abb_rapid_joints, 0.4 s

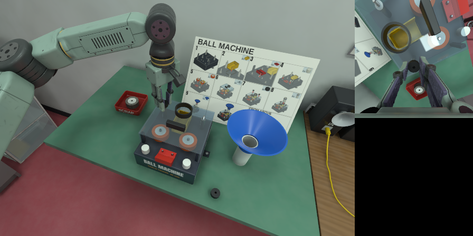R joints 5 107 77 86 74 104 50, 569 -411 147, 0 0 -100, -58 81 0, 26. Torso joints 544. Base. Camera 131 -409 556, 66 -7 -75, -8 -100 3
MoveAbsJ [4.7,106.9,76.5,85.9,73.6,104.0,49.6], vmax, fine, tool0;
g_MoveTo 25.6;
Set_torso [544.0];
Set_base [0.0,0.0,0.0];

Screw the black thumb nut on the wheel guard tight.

MoveAbsJ [5.1,105.9,75.6,85.3,74.4,105.1,103.7], vmax, fine, tool0;
g_MoveTo 23.4;
Set_base [0.0,0.1,0.0];
